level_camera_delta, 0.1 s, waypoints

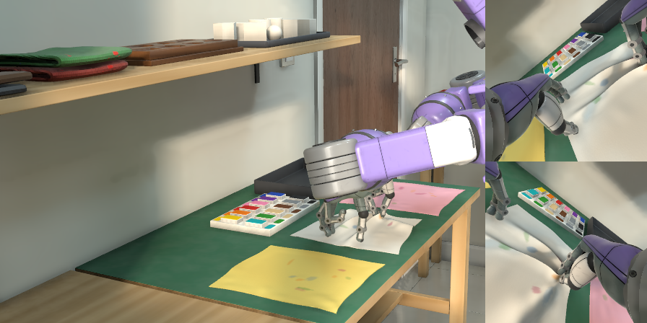R 305 525 1658, -2 100 1, -83 -2 56, 0, tips 13 33 124, 23 45 124, 6 47 124, -11 43 55. L 206 521 1497, -3 100 1, 82 3 -57, 57, tips 15 -10 125, 25 -83 126, 7 -83 126, -10 -41 64. Base. Camera 544, -1 23 97, 100 3 0

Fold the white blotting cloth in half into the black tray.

R500503502500500500500t508544476i492483490m497482488r500500500 L500507500500500500508t500504499i499496499m499496500r500500501 B500500500
